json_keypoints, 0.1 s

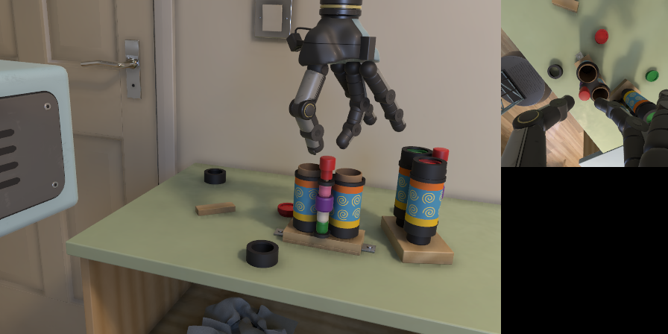R 684 -116 972, -1 -1 -100, 88 -47 0, 35, tips 0 -30 176, 30 125 157, 0 28 178, -30 124 157. Camera -14 -318 1144, 86 42 -30, 44 -90 3
{"arm": {"points": [685.1, -114.8, 1091.8, 660.0, -102.8, 971.8, 708.6, -128.7, 971.7], "thumb": [0.0, -30.4, 176.2], "index": [30.3, 124.6, 157.1], "middle": [0.0, 28.0, 177.8], "ring": [-30.3, 124.4, 157.0]}}

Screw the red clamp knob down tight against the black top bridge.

{"arm": {"points": [685.2, -115.2, 1081.8, 656.7, -115.0, 962.0, 711.9, -116.2, 961.6], "thumb": [0.0, -30.7, 175.8], "index": [30.3, 123.6, 157.7], "middle": [0.0, 28.6, 177.7], "ring": [-30.3, 124.0, 157.4]}}
